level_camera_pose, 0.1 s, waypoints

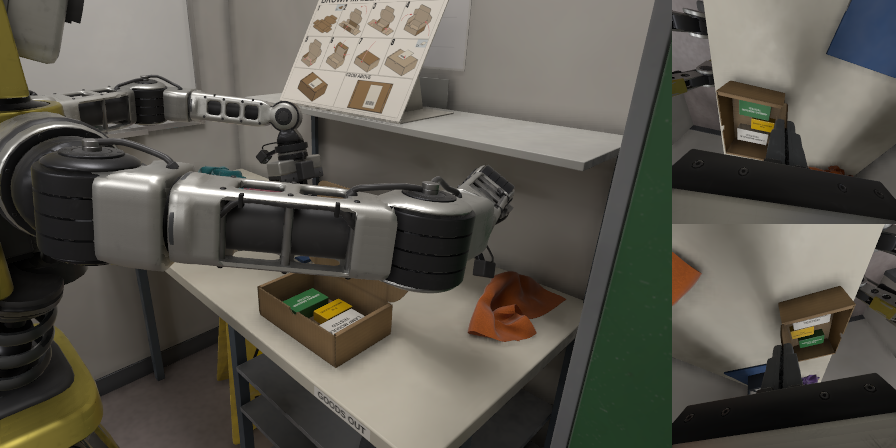R 135 394 733, -39 83 40, -74 -2 -67, 2. L -71 377 955, 15 97 -19, 73 2 68, 2. Base. Camera 550, 0 39 92, 100 0 0
R534598433461583540426498433002 L482594489515597481573502568002 B500500500

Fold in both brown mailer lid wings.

R532599432470583547416500446000 L481594487519597485561500580000
